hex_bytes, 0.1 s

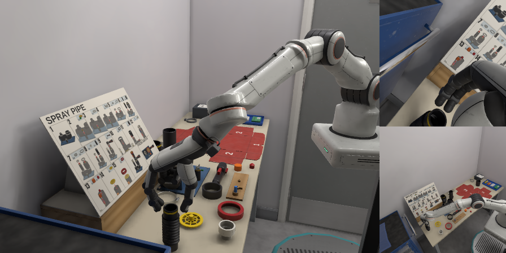R -45 446 681, 0 100 -1, -98 0 21, 48, tips 21 32 177, 33 101 178, 9 101 178, -14 58 93, -31 56 84. Base. Camera 586, 0 32 95, 100 -1 0

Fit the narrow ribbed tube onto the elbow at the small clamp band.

8008008377FC808806A63800800800800800800800800800800800800800800800800800800
